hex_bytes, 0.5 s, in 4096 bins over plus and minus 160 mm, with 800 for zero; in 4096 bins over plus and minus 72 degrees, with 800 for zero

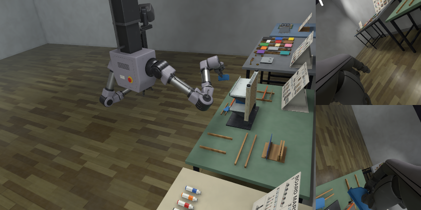R 400 756 1718, 46 88 13, 4 -16 99, 0, tips 16 39 123, 21 52 125, 5 50 125, -12 43 56, -28 40 51. L -204 1011 2079, 10 96 26, -75 24 -61, 64, tips 15 7 125, 25 -100 126, 5 -43 74, -11 -40 66, -27 -38 59. Base. Camera 1095, -5 49 87, 99 10 0

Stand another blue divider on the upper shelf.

4856009B59068148F4FF080080080080080080080080080080080080080080080080080080080080080055E800800800800800800800800800800800800800800800800800800
